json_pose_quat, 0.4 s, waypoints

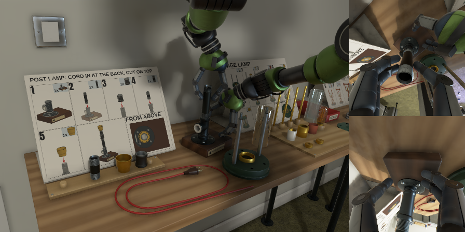R 605 -163 62, 13 42 -90, -93 -25 -25, 60, tips 0 -39 145, 12 38 146, -12 38 147. L 587 -101 196, 3 6 -100, -56 -83 -7, 27, tips 0 22 146, 12 -22 146, -12 -21 146. Base. Camera -103 413 451, 81 -46 -36, -48 -88 5
{"right": {"position": [0.605, -0.163, 0.062], "rotation": [0.212, -0.788, 0.573, 0.075], "gripper": 0.060, "thumb": [0.000, -0.039, 0.145], "index": [0.012, 0.038, 0.146], "middle": [-0.012, 0.038, 0.147]}, "left": {"position": [0.587, -0.101, 0.196], "rotation": [0.036, -0.956, 0.291, -0.006], "gripper": 0.027, "thumb": [0.000, 0.022, 0.146], "index": [0.012, -0.022, 0.146], "middle": [-0.012, -0.021, 0.146]}, "base": [0.000, 0.000, 0.000]}

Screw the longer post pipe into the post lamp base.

{"right": {"position": [0.602, -0.163, 0.054], "rotation": [0.216, -0.790, 0.570, 0.073], "gripper": 0.068, "thumb": [0.000, -0.039, 0.146], "index": [0.012, 0.054, 0.148]}, "left": {"position": [0.588, -0.103, 0.189], "rotation": [0.088, -0.996, -0.017, 0.003], "gripper": 0.036, "thumb": [0.000, 0.027, 0.146], "index": [0.012, -0.026, 0.146], "middle": [-0.012, -0.026, 0.146]}}
